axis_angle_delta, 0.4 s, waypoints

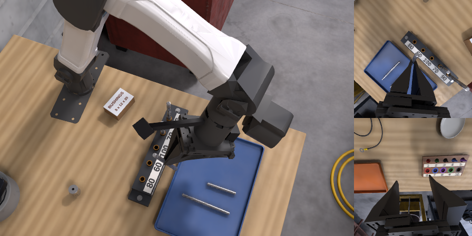R 399 -294 118, -6 1 -100, -8 100 1, 75. L 323 153 82, -27 -34 -90, -45 87 -19, 7. Camera 400 -49 723, -12 41 -90, 96 28 0

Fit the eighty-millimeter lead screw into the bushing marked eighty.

right position: 0.0 0.0 0.0
left position: -2.0 -1.7 0.7; rotation: -0.27 0.86 0.42 14.2; gripper: 0.0
